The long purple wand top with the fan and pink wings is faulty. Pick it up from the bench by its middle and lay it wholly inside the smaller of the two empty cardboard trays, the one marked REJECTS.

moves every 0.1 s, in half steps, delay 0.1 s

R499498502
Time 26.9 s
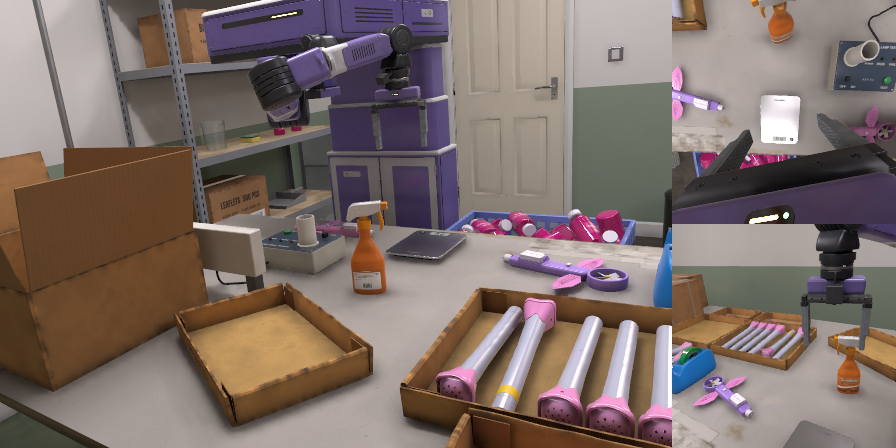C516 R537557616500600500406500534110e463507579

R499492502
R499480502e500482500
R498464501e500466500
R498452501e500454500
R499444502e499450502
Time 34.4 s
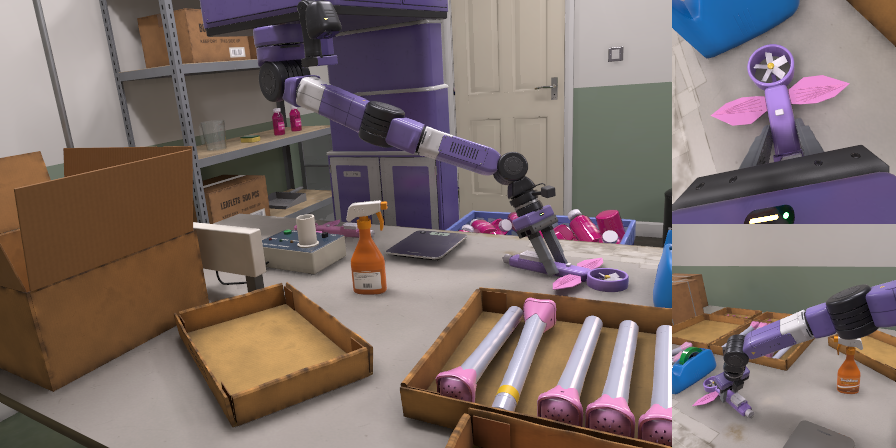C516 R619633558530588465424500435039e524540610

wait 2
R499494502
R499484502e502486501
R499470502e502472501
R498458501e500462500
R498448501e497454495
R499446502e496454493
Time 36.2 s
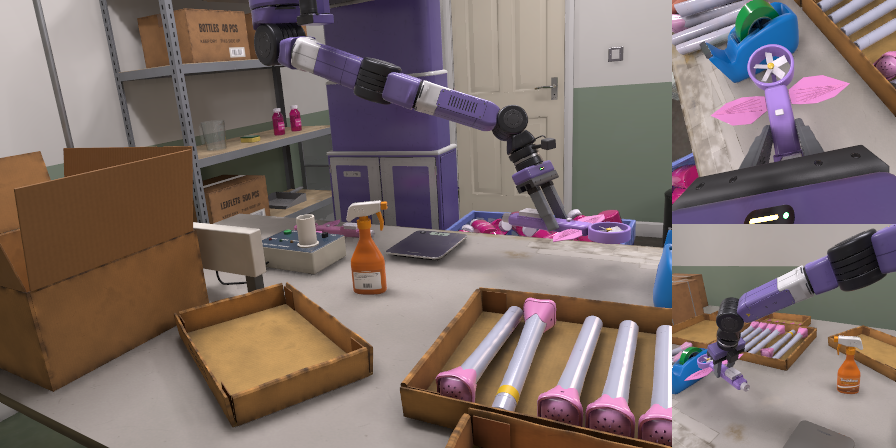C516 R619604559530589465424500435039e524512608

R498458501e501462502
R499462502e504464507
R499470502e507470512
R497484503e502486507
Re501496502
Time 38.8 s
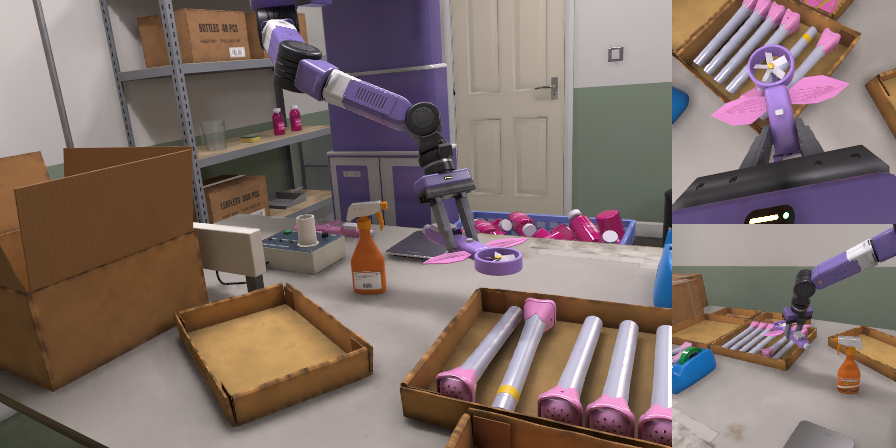C516 R550595510516588456405500467039e474499583

R394502470500510500500
R393502474500510500500
R392502479500510500500
R393504484500510500500
R390506485500508500500
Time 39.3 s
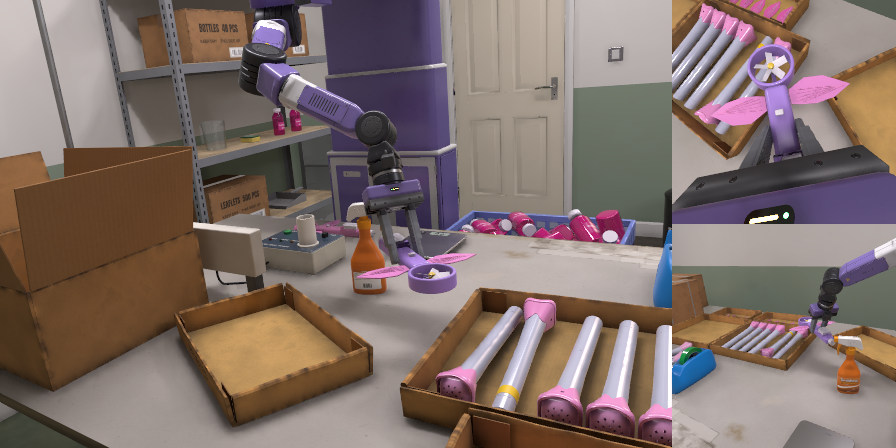C516 R520597502511588454403500477039e454498582

R392506488500508500500
R390506491500508500500e433496511
R390508493500508500500e437492512
R391508496500506500500e438502516
R391510498500506500500e439504521
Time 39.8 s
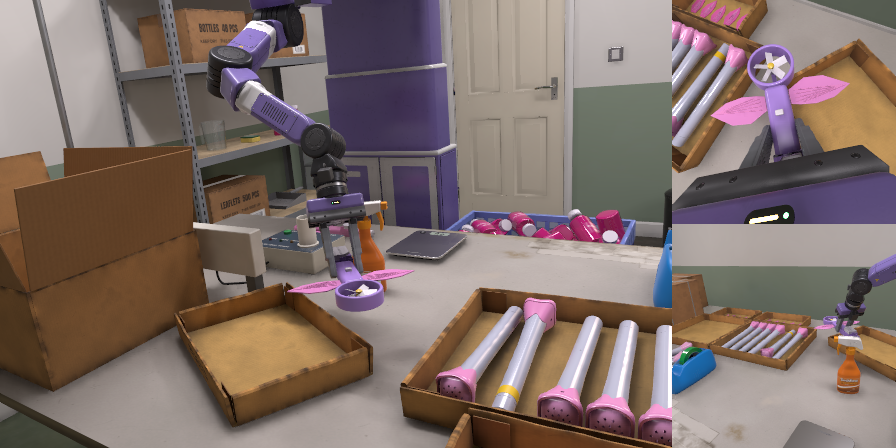C516 R490600498507588453401500485039e435498586

R393514498500506500500
R397516499500506500500
R410518503500506500500
R427518503
R448518503499502502500
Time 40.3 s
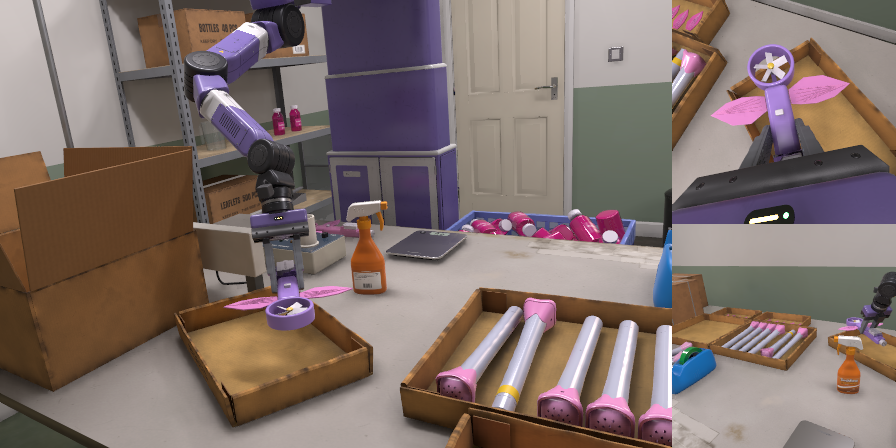C516 R462605498505588453400500490039e420500592

R464518503
R483510502500502500500
hold
R499496502
hold
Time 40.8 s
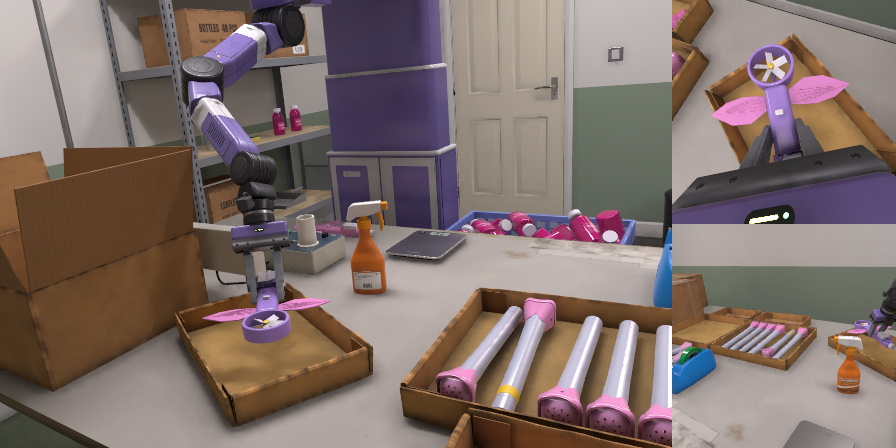C516 R454609498504588453400500492039e418503594

R499498502
R501510502
R501526502
R499542502
R500552500
R501554502
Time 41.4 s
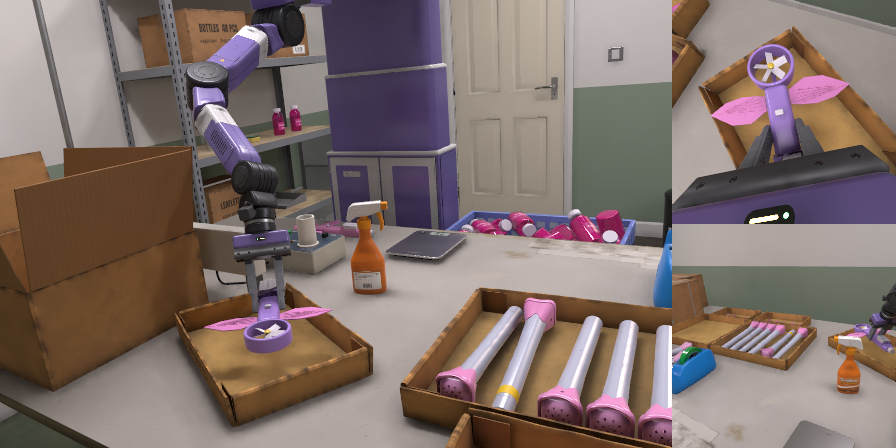C516 R453615498504588453400500492039e421507595

R499550502
R498542501
R499534502
R499522502
R502514501
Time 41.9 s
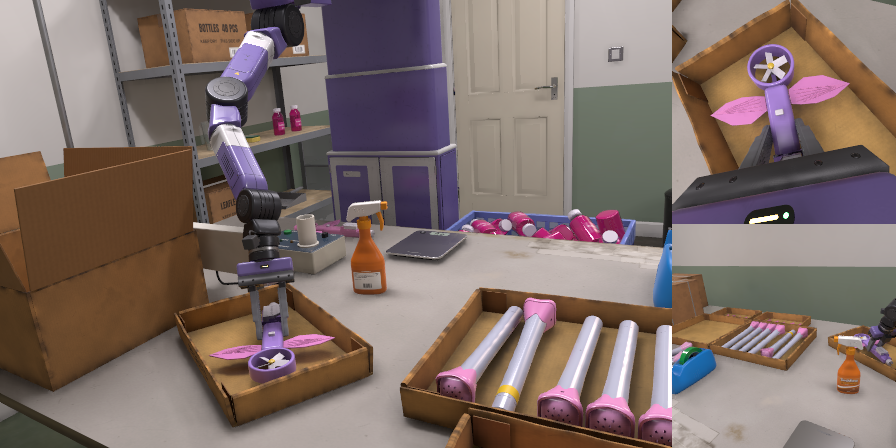C516 R453629499504588453400500492039e431517595

R500504500
R499500502
hold
hold
hold
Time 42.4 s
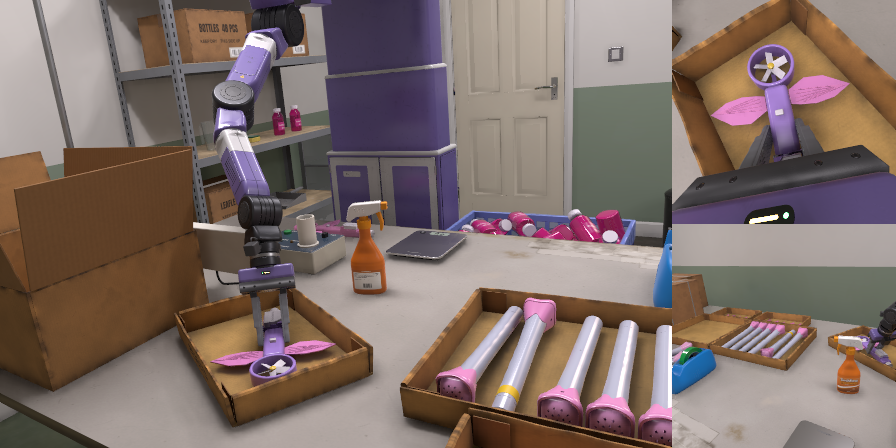C516 R454632499504588453400500492039e434519596

hold
R499498502500500500529
hold
hold
hold
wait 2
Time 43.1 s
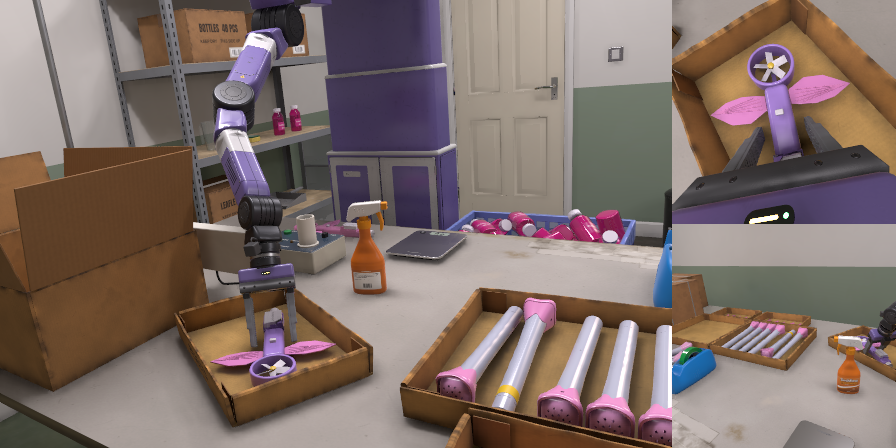C516 R454632499504588453400500492068e434519596

R500488500
R499476502
R499462502
R501450504
R500438508e450450493
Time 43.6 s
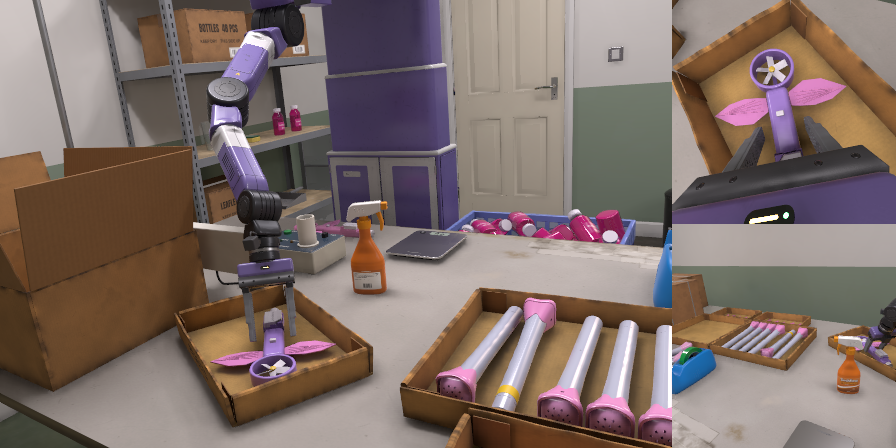C516 R454628499504588453400500492068e430516595

R499426512
R497422518
R499426520
R499436520
R499448518
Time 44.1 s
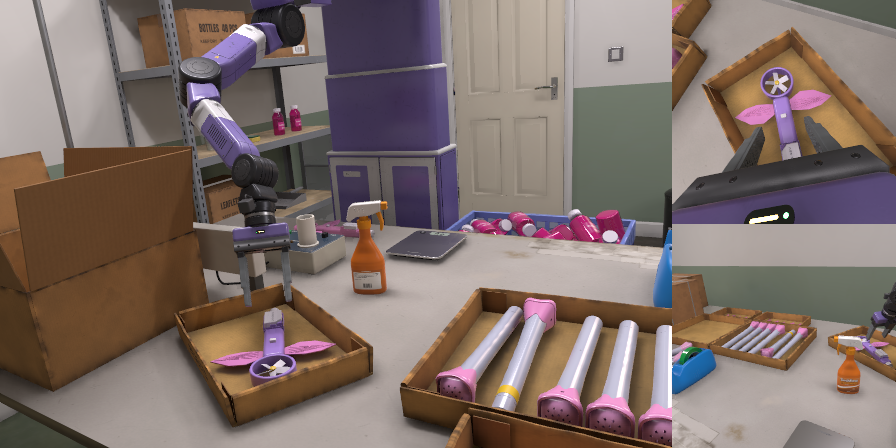C516 R453609502504588453400500492068e415502596

R499466512
R498484506
R501494502
hold
hold
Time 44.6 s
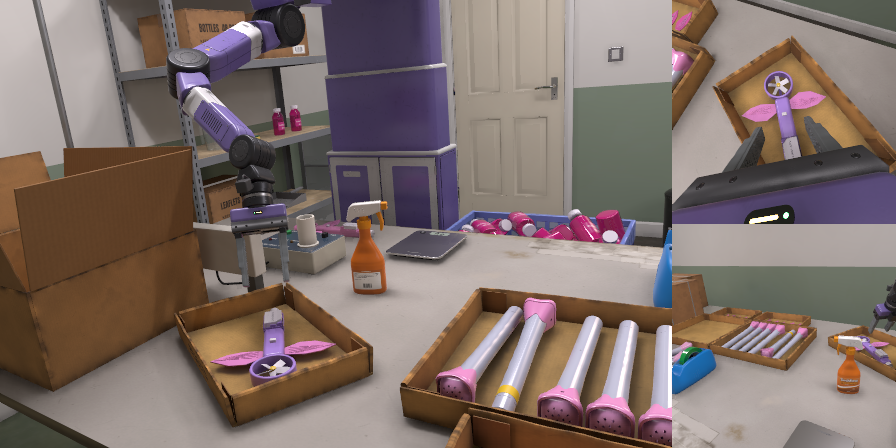C516 R453602504504588453400500492068e410497597

hold
hold
hold
hold
hold
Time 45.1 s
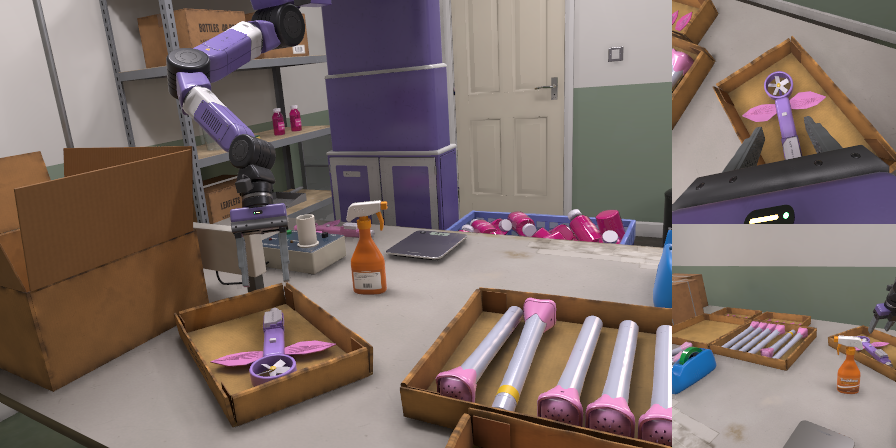C516 R453602504504588453400500492068e410497597

hold
hold
hold
hold
hold
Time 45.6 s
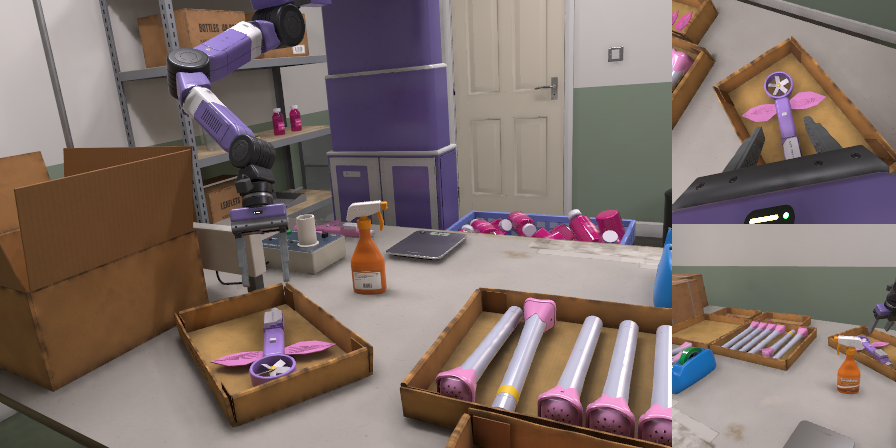C516 R453602504504588453400500492068e410497597

done
